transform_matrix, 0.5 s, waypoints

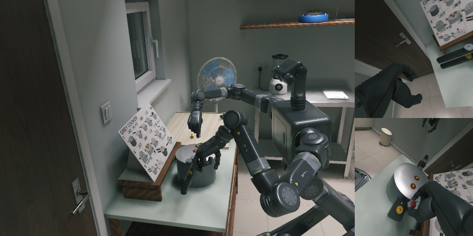R 461 -256 196, -1 0 -100, 27 96 0, 9, tips 15 31 124, 15 64 125, 7 45 63, -10 43 56, -22 42 51. L 460 259 304, 0 1 -100, -100 -3 0, 44, tips 15 -17 124, 24 -76 125, 6 -77 126, -10 -41 66, -21 -39 60. Base. Camera 545 1216 911, 2 -93 -38, -100 1 -7
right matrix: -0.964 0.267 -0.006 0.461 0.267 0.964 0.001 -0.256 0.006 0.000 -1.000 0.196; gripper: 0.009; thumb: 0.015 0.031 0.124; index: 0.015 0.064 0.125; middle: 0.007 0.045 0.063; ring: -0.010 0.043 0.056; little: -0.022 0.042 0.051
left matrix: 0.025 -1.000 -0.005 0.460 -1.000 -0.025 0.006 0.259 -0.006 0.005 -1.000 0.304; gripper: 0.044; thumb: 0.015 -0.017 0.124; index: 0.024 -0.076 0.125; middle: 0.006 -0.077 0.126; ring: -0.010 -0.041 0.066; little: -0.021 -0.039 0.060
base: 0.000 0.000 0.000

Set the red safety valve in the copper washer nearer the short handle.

right matrix: -1.000 0.022 0.003 0.483 0.022 1.000 0.000 -0.175 -0.003 0.000 -1.000 0.205; gripper: 0.000; thumb: 0.016 0.044 0.120; index: 0.017 0.051 0.121; ring: -0.010 0.042 0.056; little: -0.021 0.041 0.052
left matrix: 0.025 -1.000 -0.005 0.460 -1.000 -0.025 0.005 0.261 -0.005 0.005 -1.000 0.304; thumb: 0.015 -0.018 0.124; middle: 0.006 -0.076 0.126; little: -0.022 -0.039 0.060
